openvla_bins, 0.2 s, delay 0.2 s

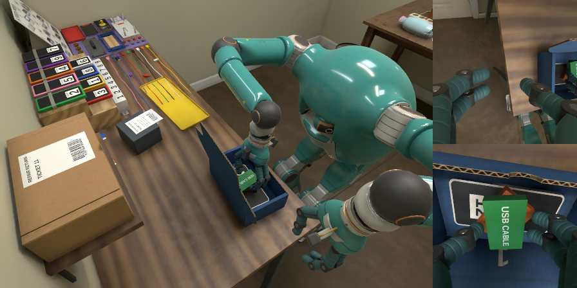R 94 103 822, -14 75 64, 62 57 -54, 55, tips 0 -34 145, 12 40 146, -12 35 147. L 181 202 544, -29 56 78, -36 -82 45, 37, tips 0 27 145, 12 -26 147, -12 -26 147. Base. Camera 739, -2 -66 -75

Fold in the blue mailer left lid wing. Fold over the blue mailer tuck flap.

125 99 120 128 128 128 110 128 128 128 128 127 128 128 128 128 128 128 128 128 128 128 75 128 128 128 128 128 128 128 128 128 128 128 128
